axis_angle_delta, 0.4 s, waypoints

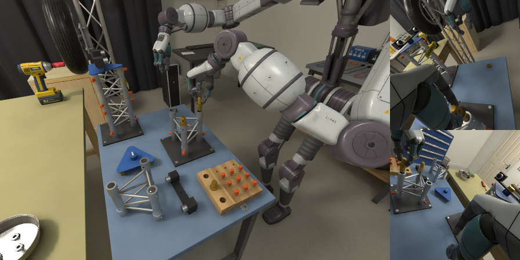R 601 -440 974, 0 0 -100, 71 71 0, 11, tips 21 36 154, 23 80 154, 9 54 93. L 535 -103 943, 1 -1 -100, -66 75 -1, 5, tips 22 -39 152, 24 -74 155, 9 -55 79. Base. Camera 797 528 1283, -29 -75 -60, -93 36 -1

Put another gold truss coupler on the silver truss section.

right position: 0.0 0.0 0.0; gripper: 1.1; thumb: 0.0 0.0 0.0; index: 0.0 0.0 0.0; middle: 0.0 0.0 0.0
left position: 0.0 -0.1 -0.8; rotation: 0.00 -0.74 0.67 1.1; gripper: 0.0; thumb: 0.2 -1.0 -0.3; index: 0.1 0.9 -0.3; middle: 0.0 0.0 0.0
base: 0.0 0.0 0.0
